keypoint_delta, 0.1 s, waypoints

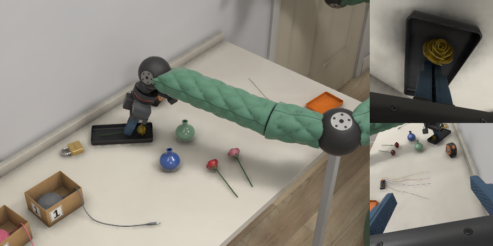R 271 861 1752, -60 48 -64, -77 -12 63, 110. L -171 1118 1351, -39 92 -3, 7 0 -100, 2. Camera 1140, -1 63 78, 100 1 0

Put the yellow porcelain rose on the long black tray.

R500500499499500500499500500 L500500499501500490499500512
